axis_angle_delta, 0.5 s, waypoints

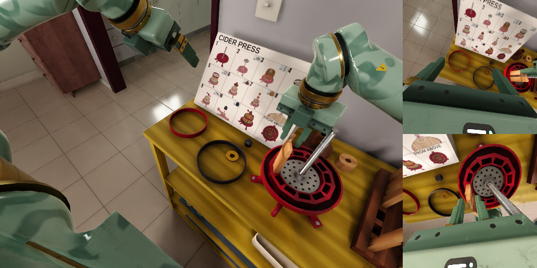R 518 25 976, 0 1 -100, -15 -99 0, 26. L 456 329 1131, 63 0 -77, -1 -100 0, 110. Base. Camera 147 44 1331, 55 37 -75, 55 -83 0

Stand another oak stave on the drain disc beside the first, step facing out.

right position: 0.1 0.0 2.3; rotation: 0.81 -0.56 -0.20 0.3
left position: 0.0 0.0 0.0
base: 0.0 0.0 0.0
